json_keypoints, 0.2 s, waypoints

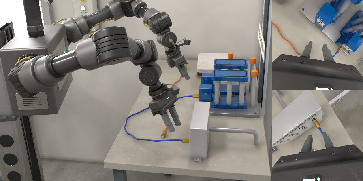R 570 -260 99, 37 -18 -91, -54 -84 -5, 36. L 656 203 107, 40 8 -91, 28 -96 3, 36. Base. Camera 493 -1485 771, -4 92 -40, 100 2 -6
{"right": {"points": [526.0, -239.1, 208.6, 585.4, -236.8, 100.7, 555.5, -283.9, 97.7]}, "left": {"points": [608.4, 192.4, 216.9, 663.8, 175.8, 108.1, 648.4, 229.4, 106.4]}, "base": [0.0, 0.0, 0.000]}

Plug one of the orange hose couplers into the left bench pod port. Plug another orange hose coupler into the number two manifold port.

{"right": {"points": [523.3, -204.5, 217.4, 579.2, -214.3, 108.1, 538.8, -252.7, 105.1]}, "left": {"points": [614.7, 252.2, 222.6, 671.0, 246.1, 113.2, 645.5, 295.7, 111.6]}, "base": [-0.2, 0.0, 0.000]}
